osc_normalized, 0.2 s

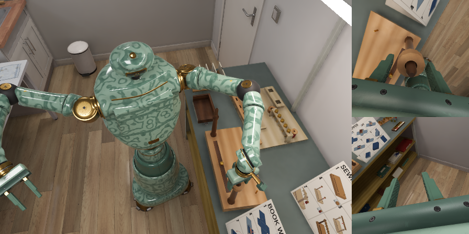R 364 -495 392, 77 36 -53, 42 -91 0, 46. L 564 226 250, 2 -3 -100, -3 -100 3, 65. Base. Camera 821 -115 1173, -58 21 -79, 40 92 -4

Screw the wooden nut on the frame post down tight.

[0.000, 0.000, 0.000, 0.000, 0.000, 0.000, 0.16, -0.002, 0.005, 0.002, -0.019, 0.018, 0.648, -0.18, 0.000, 0.000, 0.000]
